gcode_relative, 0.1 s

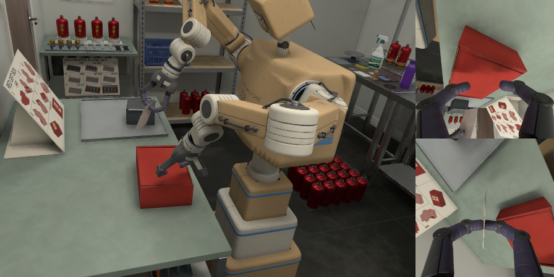R 421 -133 186, 43 -9 -90, -71 58 -40, 0, tips 0 -8 129, 0 4 130. L 391 140 112, 23 -48 -85, 90 43 0, 48, tips 0 33 130, 0 -32 131. Base. Camera 594 970 685, -30 -83 -47, -95 29 10

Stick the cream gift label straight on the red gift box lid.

T1 G91 G1 X0.9 Y24.0 Z-1.0 A-0.1 B-0.2 C4.8 S0.0
T2 G91 G1 X-0.1 Y0.5 Z-0.1 A0.0 B0.0 C0.0 S48.5
